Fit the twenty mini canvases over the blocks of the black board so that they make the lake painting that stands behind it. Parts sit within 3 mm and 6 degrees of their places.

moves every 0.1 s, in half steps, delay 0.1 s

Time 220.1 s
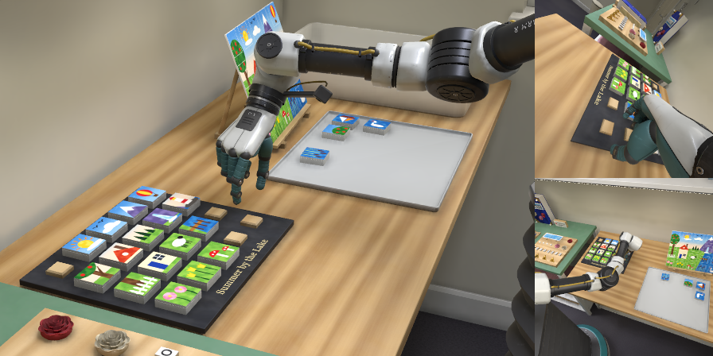C525 R495654574500600500444500417035t515512624i515582626m507543574r490540566l478539560e575591559

B481477505
B479475505
B478474505
B477472505
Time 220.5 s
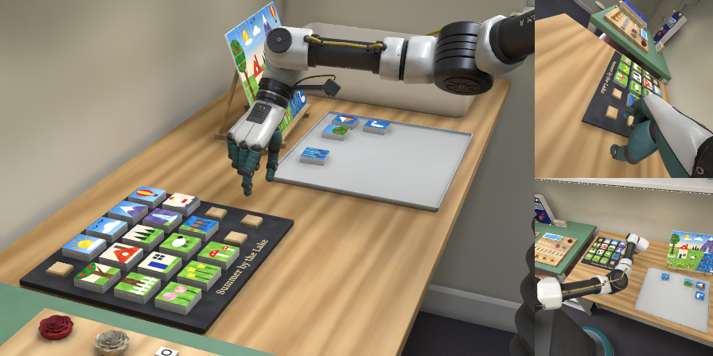C525 R499654584500600500445500416035t515512624i515582626m507543574r490540566l478539560e580591569

B477471506
B476470506
B474469506
B473468506
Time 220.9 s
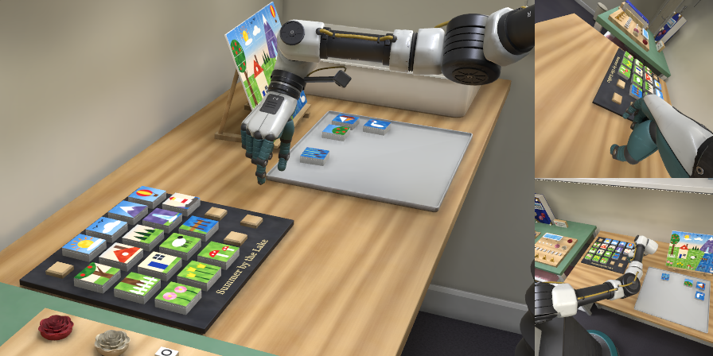C525 R505654595500600500447500415035t515512624i515582626m507543574r490540566l478539560e585591582

B473467507
B472465507
B471465507
B471465507
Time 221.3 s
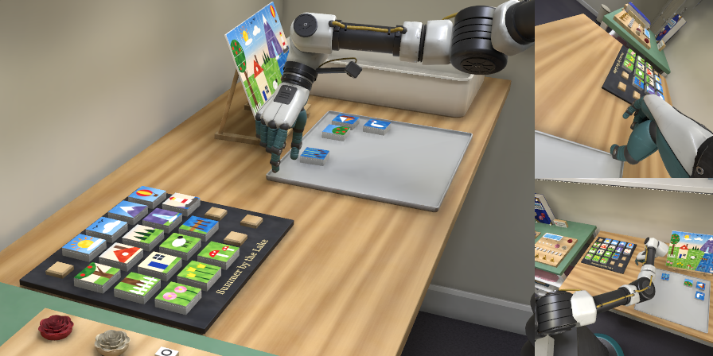C525 R511654609500600500448500414035t515512624i515582626m507543574r490540566l478539560e592591597

B471465507
B471464507
B470464507
B470463507
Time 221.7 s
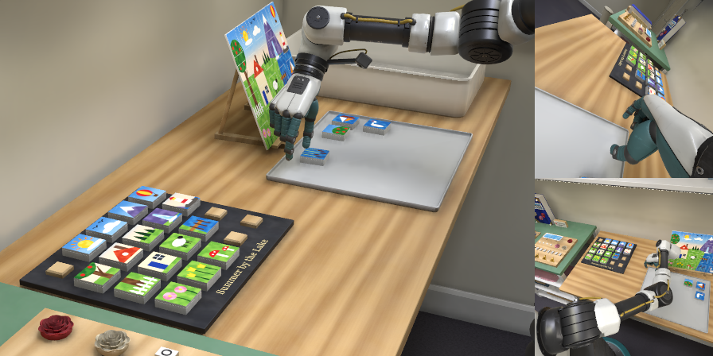C525 R518654624500600500450500413035t515512624i515582626m507543574r490540566l478539560e599591613

B470464507
B470463507
B470464507
B471464507
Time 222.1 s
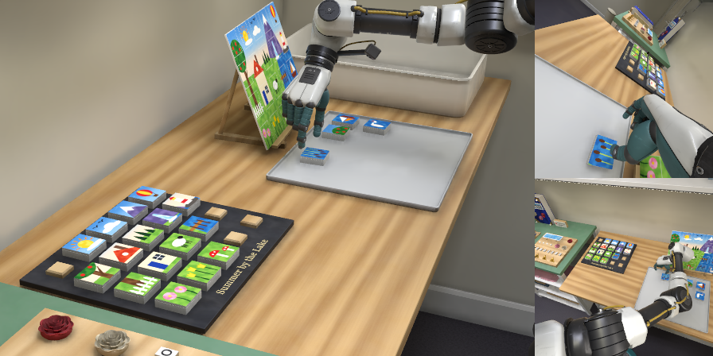C525 R524654639500600500452500412035t515512624i515582626m507543574r490540566l478539560e605591630

B472465507
B472466506
B473467506
B473467506
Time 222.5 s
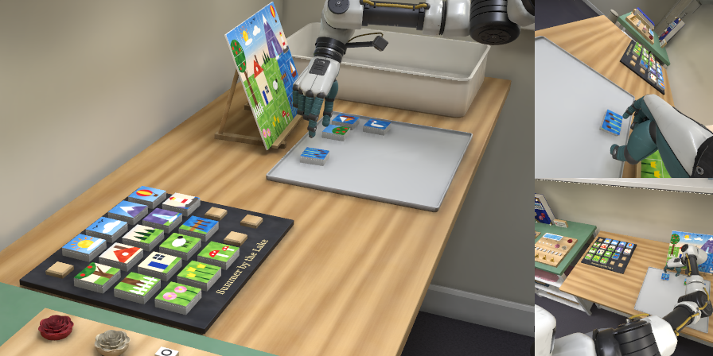C525 R530654654500600500454499411035t515512624i515582626m507543574r490540566l478539560e611591647

B474468507
B475469506
B476470506
B477472505
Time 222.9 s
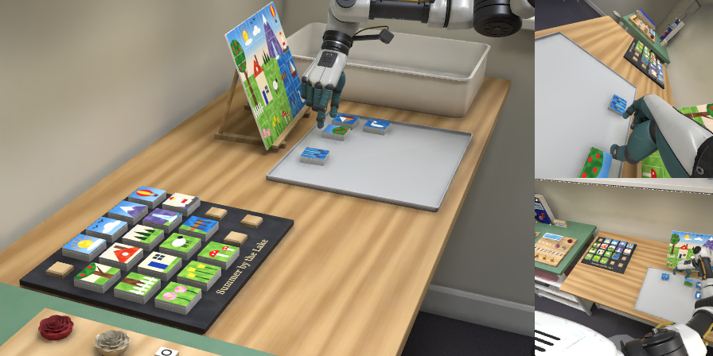C525 R535654667500600500455500411035t515512624i515582626m507543574r490540566l478539560e617591662

B478473505
B479475505
B480476505
B482478505
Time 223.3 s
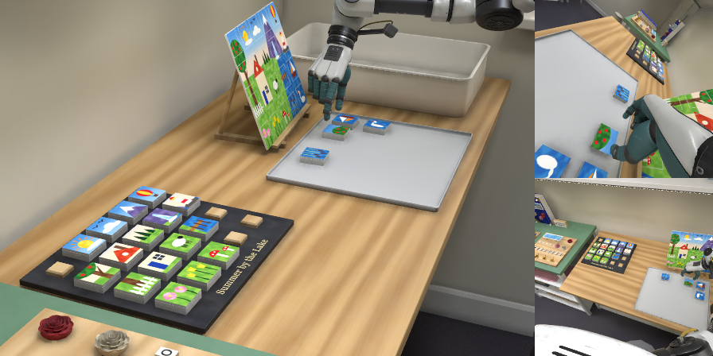C525 R539654678500600500457499410035t515512624i515582626m507543574r490540566l478539560e621591675

B483479504
B484481504
B486483503
B488485503
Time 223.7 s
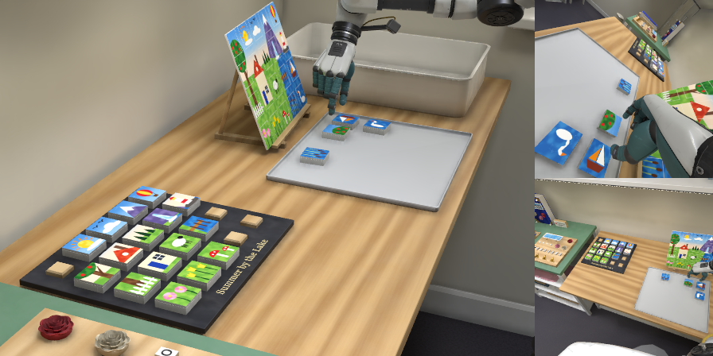C525 R542654687500600500458499409035t515512624i515582626m507543574r490540566l478539560e624591684

B489487502
B491489502
B493491502
B494493502
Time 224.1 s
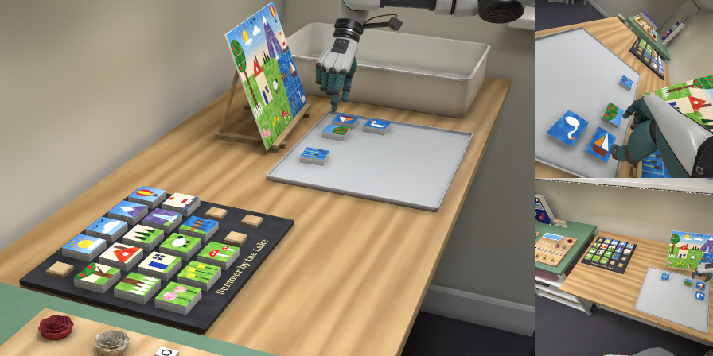C525 R544653692499600500458499409035t515512624i515582626m507543574r490540566l478539560e626591691

B496495501
B498497500
hold
hold
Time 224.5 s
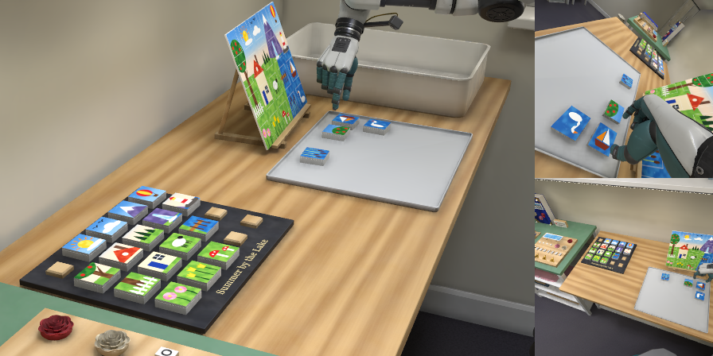C525 R544654694500600500459499409035t515512624i515582626m507543574r490540566l478539560e626591693

hold
hold
hold
R515510506
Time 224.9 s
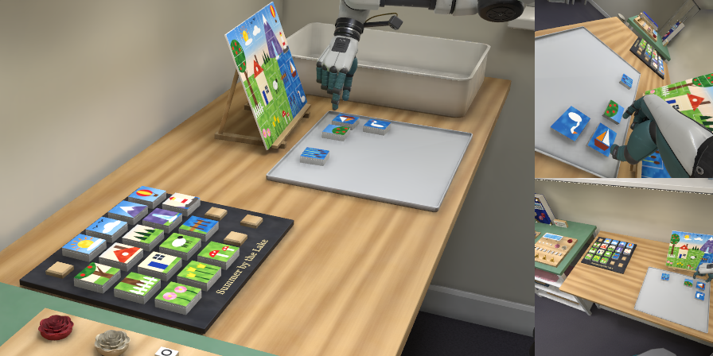C525 R544654694500600500459500409035t515512624i515582626m507543574r490540566l478539560e626591693

R526524511500502500500
R526538511
R516542504
R509540498
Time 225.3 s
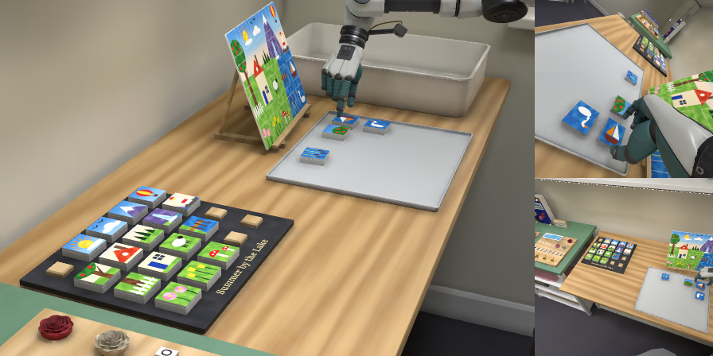C525 R548660696500600500458499409035t515512624i515582626m507543574r490540566l478539560e629592695

R502532499t500505500i500495500
R500516498
R503504497i500495500
R504498499t501505499i501495499
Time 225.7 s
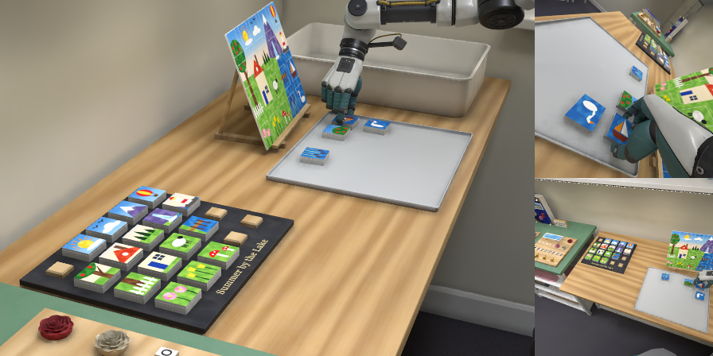C525 R548666696500600499458499409031t515515624i515578626m507543574r490540566l478539560e626595690

Rt501514498i501486498m500500497r500500497l501501498
Rt502523495i503478495
Rt501521496i502479496m500500497r500500497l501501497
Ri502480496m500500497r500500497l501500497
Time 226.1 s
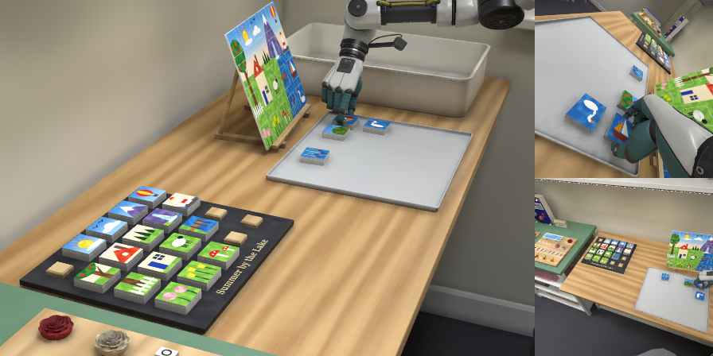C525 R548666696500600500458499409028t515517624i515576625m507544571r490540564l479540558e626595690

R503490497t501516497i501484497m500500497
R503480497t501514498i501486498m500500497r500500497l500500498
R503470497t501512498i502488498m500500497r500500497l500500498
R504462499t501511499i502489499m500500497l500500498
